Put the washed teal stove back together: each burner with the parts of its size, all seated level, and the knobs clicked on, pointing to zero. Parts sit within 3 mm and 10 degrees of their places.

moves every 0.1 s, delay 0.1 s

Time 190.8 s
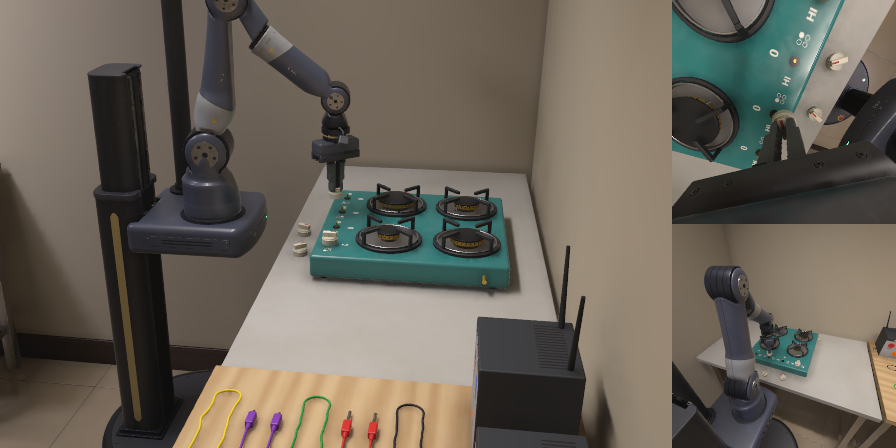C523 R499672717499600500414499448010e439554717

R508500520500481500500
R507501520500481500500
R507501519501482500500
R507500519501482500500
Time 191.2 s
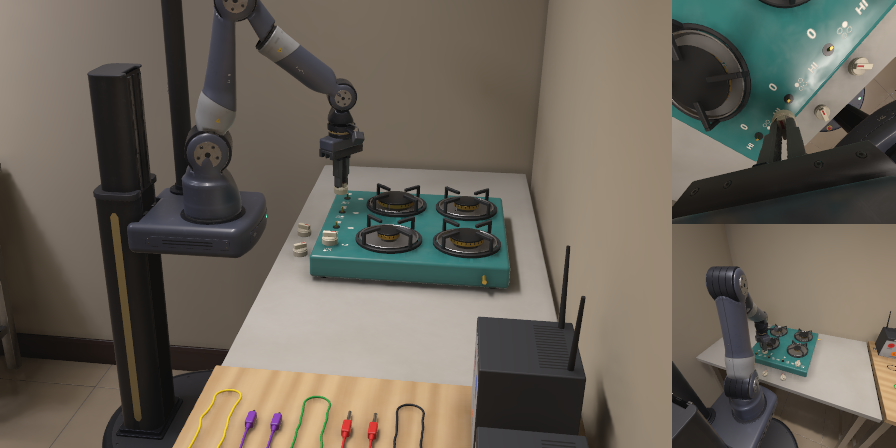C523 R502673726499600500432499426010e442555719

R508500519500481500500
R508500520500481499500
R507501520500482499500
R507501519500482500500
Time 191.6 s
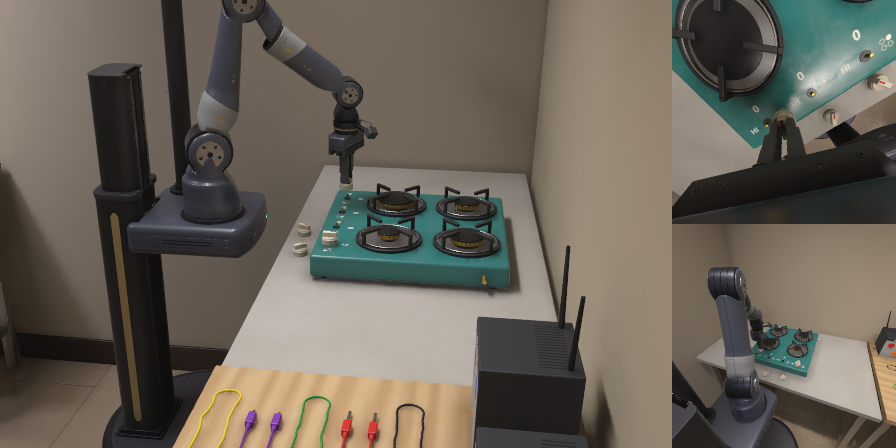C523 R506673734499600500456499410010e446556722

R507500518501482501500
R506500515501485500500
R504500511500490500500
R502499505500495500500
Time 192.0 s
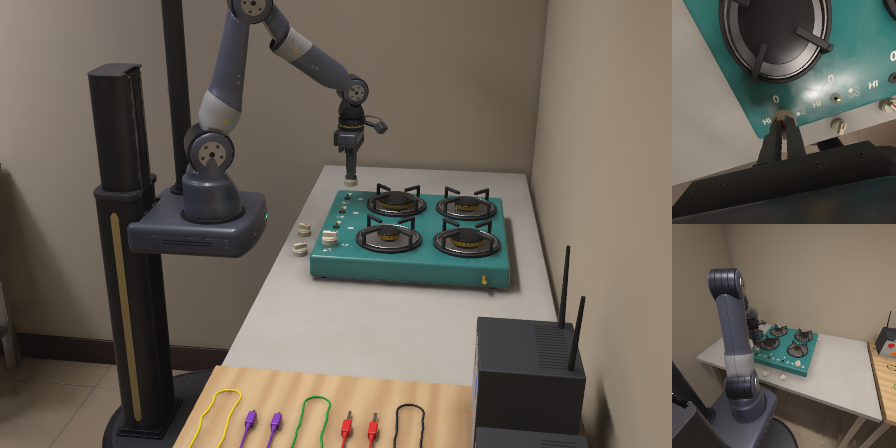C523 R509674742499600500480500402010e450557725

hold
R499500499
hold
hold
hold
